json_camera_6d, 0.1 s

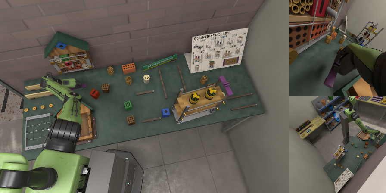R -498 -79 1423, 15 25 96, 97 -25 -8, 14, tips 14 34 124, 24 63 125, 5 62 125, -10 36 62. Base. Camera 1381, -1 -38 -92
{"arm": {"position": [-0.498, -0.079, 1.423], "rotation": [-0.217, -0.937, 0.274, 0.965, -0.248, -0.084], "gripper": 0.014, "thumb": [0.014, 0.034, 0.124], "index": [0.024, 0.063, 0.125], "middle": [0.005, 0.062, 0.125], "ring": [-0.010, 0.036, 0.062]}, "base": [0.000, 0.000, 0.000]}

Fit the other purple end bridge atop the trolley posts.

{"arm": {"position": [-0.498, -0.080, 1.422], "rotation": [-0.216, -0.937, 0.274, 0.965, -0.248, -0.085], "gripper": 0.000, "thumb": [0.020, 0.071, 0.105], "index": [0.021, 0.043, 0.117], "middle": [0.005, 0.044, 0.115], "ring": [-0.010, 0.036, 0.062]}, "base": [0.000, 0.000, 0.000]}
